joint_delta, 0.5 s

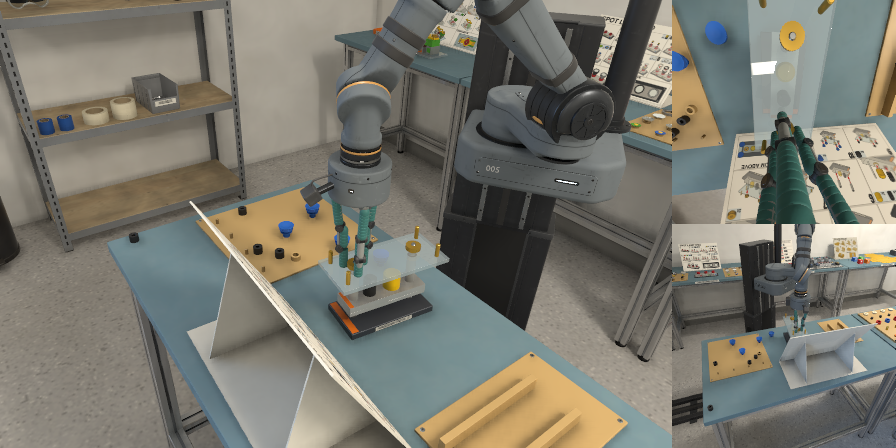R joints -28 85 35 114 -9 36 109, 386 -212 130, 0 0 -100, -8 100 0, 26. Torso joints 869. Base. Camera 1089 20 678, -79 -30 -54, -37 93 2

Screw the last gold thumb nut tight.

R492507504491498506687495 B500500500
